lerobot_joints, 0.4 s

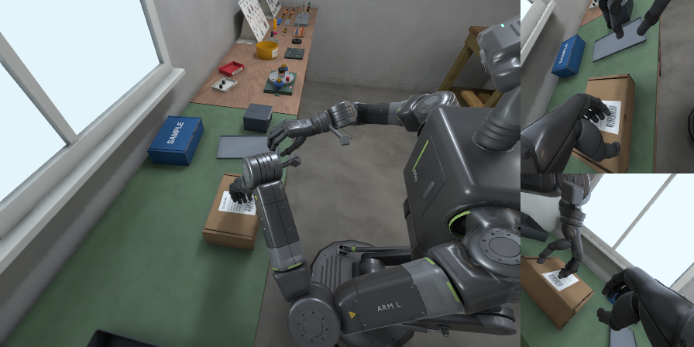R joints 51 42 -44 137 22 -70 46, 479 -84 971, 51 24 -83, 75 35 56, 26, tips 15 26 124, 21 67 126, 4 67 125, -12 68 122, -28 70 109. L joints 67 24 -45 99 58 -99 8, 513 91 907, -12 18 -98, -69 69 21, 52, tips 15 -13 124, 21 -81 126, 4 -81 125, -13 -81 122, -27 -83 109. Torso joints 222. Base. Camera 389 470 1489, 17 -64 -74, -97 -26 0
{"right_j1.pos": 50.9, "right_j2.pos": 42.4, "right_j3.pos": -44.2, "right_j4.pos": 136.9, "right_j5.pos": 21.8, "right_j6.pos": -70.0, "right_j7.pos": 46.5, "right_grip.pos": 27, "right_thumb_x.pos": 14.6, "right_thumb_y.pos": 26.1, "right_thumb_z.pos": 124.1, "right_index_x.pos": 21.2, "right_index_y.pos": 66.8, "right_index_z.pos": 125.6, "right_middle_x.pos": 4.4, "right_middle_y.pos": 67.1, "right_middle_z.pos": 124.8, "right_ring_x.pos": -12.4, "right_ring_y.pos": 68.1, "right_ring_z.pos": 121.7, "right_little_x.pos": -27.6, "right_little_y.pos": 70.0, "right_little_z.pos": 109.4, "left_j1.pos": 67.5, "left_j2.pos": 24.1, "left_j3.pos": -44.7, "left_j4.pos": 98.8, "left_j5.pos": 57.7, "left_j6.pos": -99.0, "left_j7.pos": 8.1, "left_grip.pos": 55, "left_thumb_x.pos": 14.9, "left_thumb_y.pos": -13.4, "left_thumb_z.pos": 124.3, "left_index_x.pos": 21.5, "left_index_y.pos": -80.7, "left_index_z.pos": 125.8, "left_middle_x.pos": 3.9, "left_middle_y.pos": -80.7, "left_middle_z.pos": 125.3, "left_ring_x.pos": -12.5, "left_ring_y.pos": -81.1, "left_ring_z.pos": 121.7, "left_little_x.pos": -27.1, "left_little_y.pos": -83.4, "left_little_z.pos": 109.2, "t1.pos": 222.3, "forward.pos": 0.0, "left.pos": 0.0, "turn_left.pos": 0.0}

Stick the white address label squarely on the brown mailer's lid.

{"right_j1.pos": 51.0, "right_j2.pos": 42.3, "right_j3.pos": -44.3, "right_j4.pos": 136.6, "right_j5.pos": 21.8, "right_j6.pos": -69.8, "right_j7.pos": 46.4, "right_grip.pos": 27, "right_thumb_x.pos": 14.5, "right_thumb_y.pos": 26.2, "right_thumb_z.pos": 124.1, "right_index_x.pos": 21.2, "right_index_y.pos": 66.8, "right_index_z.pos": 125.6, "right_middle_x.pos": 4.4, "right_middle_y.pos": 66.6, "right_middle_z.pos": 124.8, "right_ring_x.pos": -12.4, "right_ring_y.pos": 68.1, "right_ring_z.pos": 121.6, "right_little_x.pos": -27.5, "right_little_y.pos": 70.1, "right_little_z.pos": 109.4, "left_j1.pos": 64.4, "left_j2.pos": 25.0, "left_j3.pos": -45.5, "left_j4.pos": 100.5, "left_j5.pos": 56.3, "left_j6.pos": -97.1, "left_j7.pos": 8.5, "left_grip.pos": 55, "left_thumb_x.pos": 14.9, "left_thumb_y.pos": -13.8, "left_thumb_z.pos": 124.5, "left_index_x.pos": 20.9, "left_index_y.pos": -80.8, "left_index_z.pos": 125.4, "left_middle_x.pos": 4.0, "left_middle_y.pos": -80.2, "left_middle_z.pos": 125.5, "left_ring_x.pos": -12.6, "left_ring_y.pos": -80.4, "left_ring_z.pos": 121.7, "left_little_x.pos": -27.1, "left_little_y.pos": -83.3, "left_little_z.pos": 109.2, "t1.pos": 222.1, "forward.pos": 0.0, "left.pos": 0.2, "turn_left.pos": 0.0}
